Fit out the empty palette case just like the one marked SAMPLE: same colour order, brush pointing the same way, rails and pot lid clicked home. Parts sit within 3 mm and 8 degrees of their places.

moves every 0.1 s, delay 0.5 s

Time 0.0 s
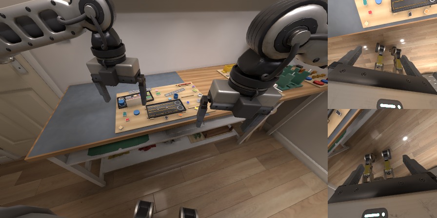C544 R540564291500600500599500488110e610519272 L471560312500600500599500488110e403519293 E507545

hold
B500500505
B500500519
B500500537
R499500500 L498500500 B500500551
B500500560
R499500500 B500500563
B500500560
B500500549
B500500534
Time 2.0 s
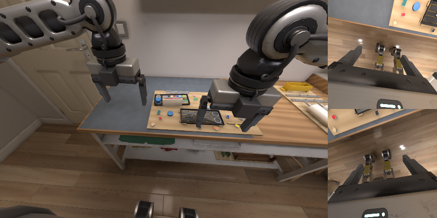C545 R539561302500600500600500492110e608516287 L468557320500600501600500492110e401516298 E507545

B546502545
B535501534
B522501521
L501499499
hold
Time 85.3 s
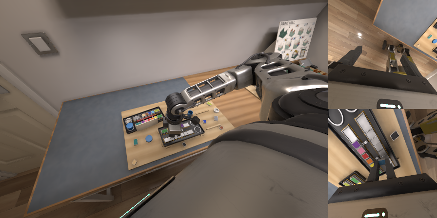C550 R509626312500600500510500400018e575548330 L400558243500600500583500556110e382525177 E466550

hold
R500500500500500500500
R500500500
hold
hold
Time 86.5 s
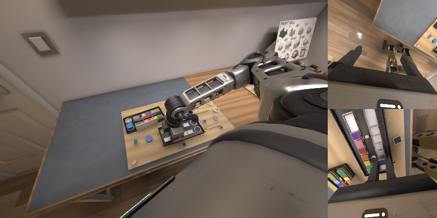C550 R511626311500600500531500405018e576546330 L402557245500600500583500555110e382524179 E466550

hold
hold
R500500500
hold
hold
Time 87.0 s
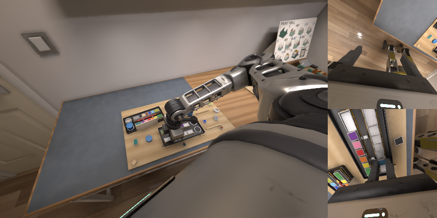C550 R511629311500600500532500405018e576548330 L402557245500600500583500555110e382524179 E466550

R500500500500500500510
R500500500500500500506
hold
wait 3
R500496500
R500491500
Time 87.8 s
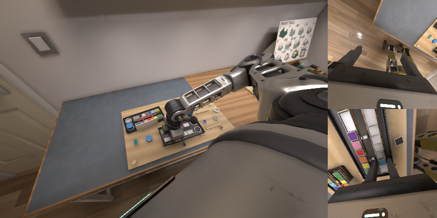C550 R511629311500600500532500405024e576548330 L402557245500600500583500555110e382524179 E466550

R502484501
R506479503500501500504
R515483507500502500500
R525491512500504500500
R535497518500506500500
R541499521500508500500
R544502522500509500500
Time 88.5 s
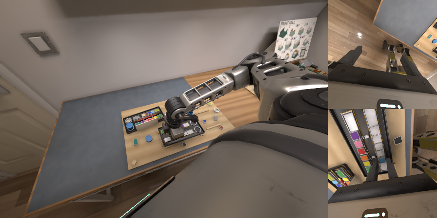C550 R512624311500600500532500405025e578545329 L402557245500600500583500555110e382524179 E466550

R545503523500510500500
R546504523500511500500
R546505523500511500500
R544506522500510499500
R541506521500508499500
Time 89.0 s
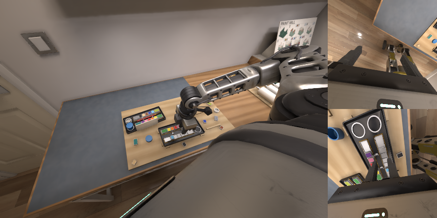C550 R529620320500600500522500402028e597536317 L402557244500600500583500555110e382524179 E466550

R533505517500505500500
R523504511500503500500
R513502506
R505501503
hold
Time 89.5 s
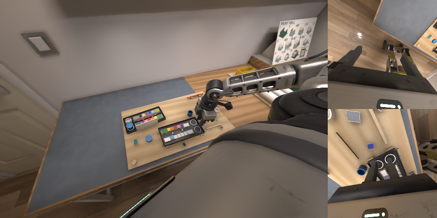C550 R553623331500600500503500400028e609529303 L402557245500600500583500555110e382524179 E466550

hold
hold
hold
R500500500
hold
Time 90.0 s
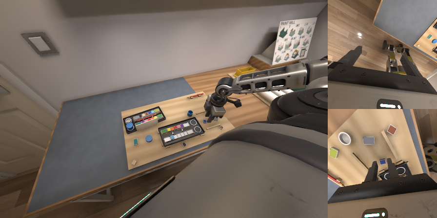C550 R562624336500600500499500400028e610528301 L402557244500600500583500555110e382524179 E466550

hold
R500506500500501500500
R499511500
R499513500
R499512500
R500508500
R500505500
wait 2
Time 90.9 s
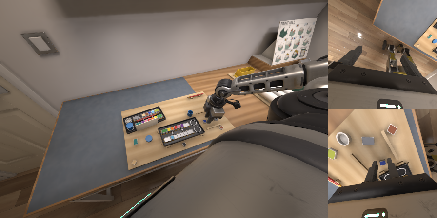C550 R562627336500600500498500400028e609529303 L402557245500600500583500555110e382524179 E466550

R500500500500500500472
hold
hold
hold
hold
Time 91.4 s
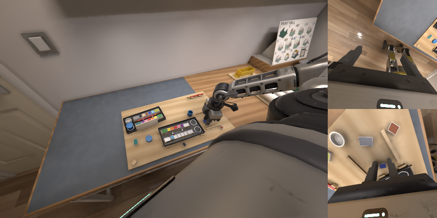C550 R561630336500600500498500400028e608530304 L402557245500600500583500555110e382524179 E466550

hold
R500496500
R500491500
R498482499
R494476497500499500500
R485480492500497500500
R475488487500495500500
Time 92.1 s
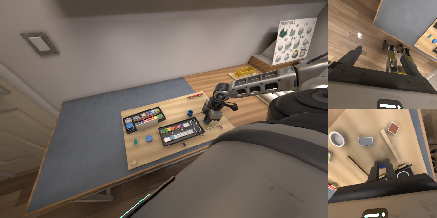C550 R562630336500600500498500400018e608530304 L402557245500600500583500555110e382524179 E466550

R464495482500492500500
R457500477500490500500
R454503475500488500500
R454505475500488500500e472517533
R454507476500488500500
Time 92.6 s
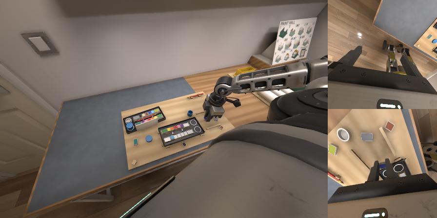C550 R557621333500600500501500400018e609528302 L402557244500600500583500555110e382524179 E466550

R457507478500490500500
R465507479499492501500
R473505485500495501500
R484503492500497500500
R493502497
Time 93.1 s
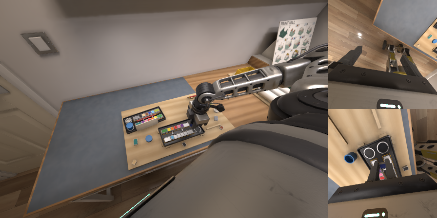C550 R533622321500600501521501402018e596537318 L402557245500600500583500555110e382524179 E466550

hold
hold
hold
hold
hold
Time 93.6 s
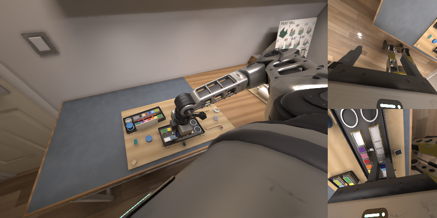C550 R519625314500600500532500405018e584543326 L402557245500600500583500555110e382524179 E466550

R500503500
R500506500
R500507500
R500507500
R500506500
R500504500
R500502500
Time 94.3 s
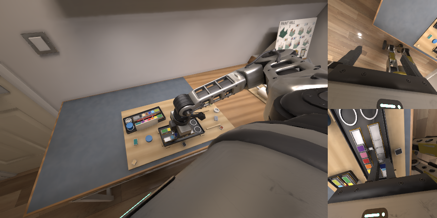C550 R518626314500600500532500405018e584544326 L402557245500600500583500555110e382524179 E466550

R500501500
hold
hold
R500500500500500500510
R500500500500500500506
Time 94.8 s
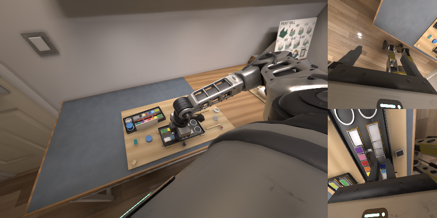C550 R518629314500600500532500405018e583545327 L402557244500600500583500555110e382524179 E466550

hold
hold
hold
hold
R500496500
R500491499
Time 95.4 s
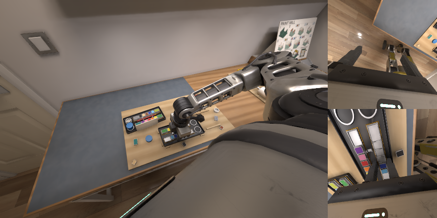C550 R518629314500600500532500405024e583545327 L402557245500600500583500555110e382524179 E466550

R498484498500501500500
R494479497500503500504
R485483492500508500500
R475490486500512500500
R466496479500515500500e459513516
R459499475500518500500e448517516
R456502473500520500500e443521511
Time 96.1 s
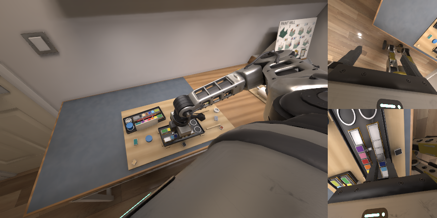C550 R518624313500600500531500405024e584543327 L402557245500600500583500555110e382524179 E466550

R455503472500520500500
R454504473500519500500
R455506473500519500500
R456506474500520501500
R459506475500519501500
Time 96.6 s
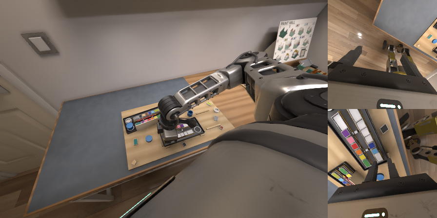C550 R501620303500600500505500400028e561551334 L402557244500600500583500555110e382524179 E466550

R467505480500515501500
R477503486500511500500
R487502492500507500500
R495501497
hold
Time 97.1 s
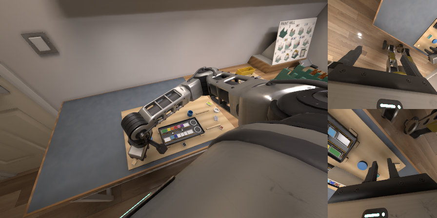C550 R477623289500600500468500405028e533563330 L402557244500600500583500555110e382524179 E466550

hold
hold
hold
hold
R499506500500499501500
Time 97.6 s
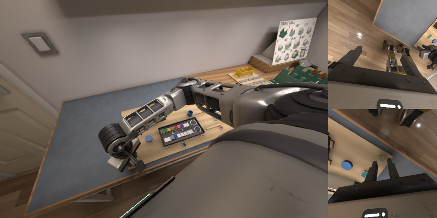C550 R468624284500600500455501411028e525566326 L402557245500600500583500555110e382524179 E466550

R499512500500498501500
R500513500500498500500
R500511500
R500508500500499500500
R500505500
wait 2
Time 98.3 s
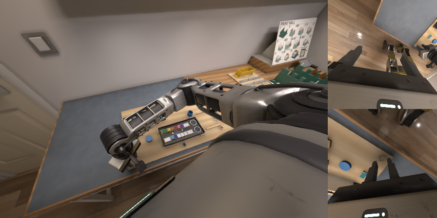C550 R468627284500600500457500410028e526567326 L402557245500600500583500555110e382524179 E466550

R500500500500500500472
hold
hold
hold
hold
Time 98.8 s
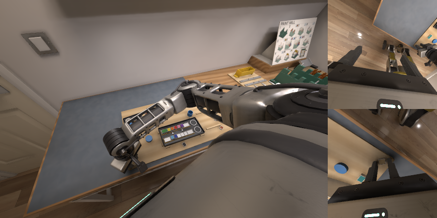C550 R468630284500600500458500409028e526568325 L402557245500600500583500555110e382524179 E466550

hold
R500496500
R500491500
R502482501
R505476503500499500500
R513477508500496500500e511484512
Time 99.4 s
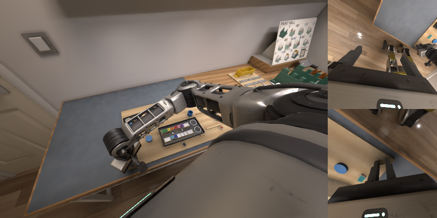C550 R468630284500600500458500409018e526568325 L402557245500600500583500555110e382524179 E466550

R523484514500493500500
R533492519499489499500
R539498522499486499500
R542501523500483500500
R542502524500481500500
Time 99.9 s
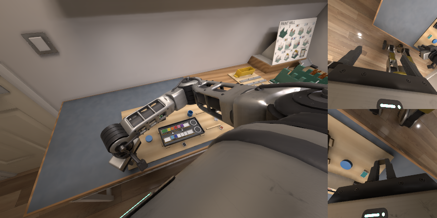C550 R469622285499600500459500409018e528563329 L402557245500600500583500555110e382524179 E466550

R543503525500481499500
R543505525500481499500
R543507524500481500500
R542507524500481500500
R541507524500483500500
